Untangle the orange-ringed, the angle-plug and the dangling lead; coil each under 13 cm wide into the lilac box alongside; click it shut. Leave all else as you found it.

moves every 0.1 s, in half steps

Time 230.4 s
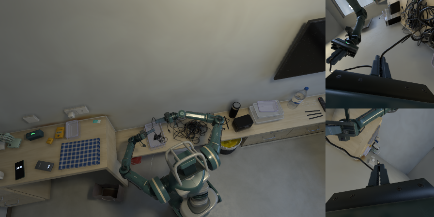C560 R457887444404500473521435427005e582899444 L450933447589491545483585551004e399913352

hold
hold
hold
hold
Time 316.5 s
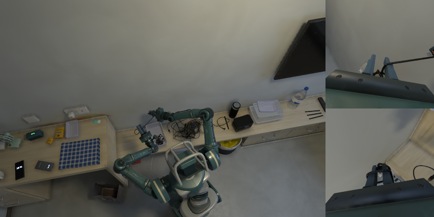C560 R442899471413529540504585447014e552844432 L424879433448454573533568566025e397874352

hold
hold
hold
hold
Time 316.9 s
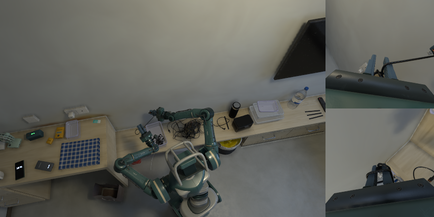C560 R444900473413529540504585448014e553845433 L424880434448455573532569565023e397875353

hold
hold
L500500500500500500500
hold
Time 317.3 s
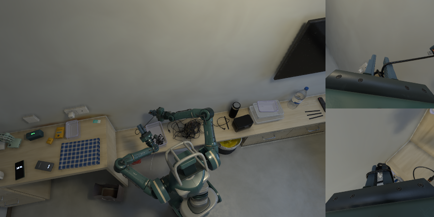C560 R444900473413529540504585448014e553845433 L425880434448455573532569565022e398875353

hold
hold
hold
hold
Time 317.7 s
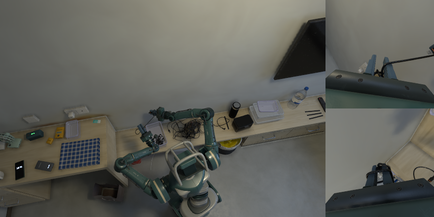C560 R444900474413529540504585448014e553845434 L425881434448456573532569565022e398875354

L500500500500500500500
hold
hold
hold
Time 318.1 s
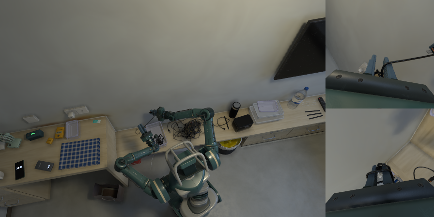C560 R444900474413529541504586448014e553846434 L425881435448456573532569564021e398875354

R498500493 L497496497502500500510
R496498483 L499496498502500500505
R492494475
R492492475e482478481 L500498498500502500500
